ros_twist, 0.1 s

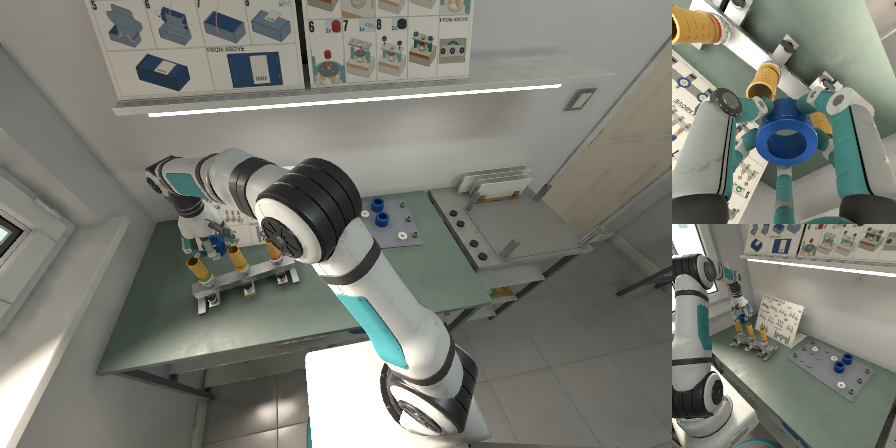R 492 448 239, 0 -1 -100, 6 100 -1, 54, tips 0 -31 146, 32 -10 146, 22 30 147, -21 30 146, -31 -9 146. Base. Camera 19 176 817, 65 -12 -75, -18 -98 0

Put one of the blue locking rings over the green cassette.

twist: {linear: {x: -0.036, y: 0.202, z: -0.003}, angular: {x: 0.01, y: 0.00, z: 0.60}}
gripper: {position: 0.039}
thumb: {thumb_x: 0.000, thumb_y: 0.000, thumb_z: 0.000}
index: {index_x: 0.000, index_y: 0.000, index_z: 0.000}
middle: {middle_x: 0.000, middle_y: 0.000, middle_z: 0.000}
ring: {ring_x: 0.000, ring_y: 0.000, ring_z: 0.000}
little: {little_x: 0.000, little_y: 0.000, little_z: 0.000}
cmd_vel: {linear: {x: 0.000, y: 0.000}, angular: {z: 0.00}}
